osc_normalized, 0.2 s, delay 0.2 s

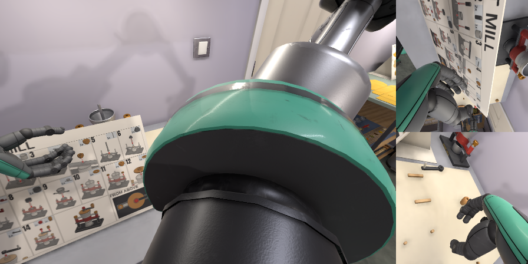R 55 -634 141, 4 0 -100, 100 -4 4, 40, tips 15 19 124, 24 74 125, 6 75 125, -10 40 66, -22 39 59. L 419 -286 284, -27 -95 -17, 1 -18 98, 30, tips 15 -24 124, 21 -69 126, 4 -69 125, -12 -70 122, -28 -72 109. Base. Head -73 38. Camera 44 -83 563, 20 -76 -62, -96 -29 4

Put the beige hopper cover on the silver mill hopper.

[-0.220, -0.099, -0.149, -0.004, 0.013, 0.062, 0.16, 0.000, 0.000, 0.000, 0.000, 0.000, 0.000, 0.000, 0.000, 0.000, 0.000, 0.000, 0.000, 0.000, 0.000, 0.000, 0.000, 0.000, 0.000, 0.000, 0.000, 0.000, 0.38, 0.000, 0.000, 0.000, 0.000, 0.000, 0.000, 0.000, 0.000, 0.000, 0.000, 0.000, 0.000, 0.000, 0.000, 0.000, 0.000, 0.000, 0.000, 0.000, 0.000]
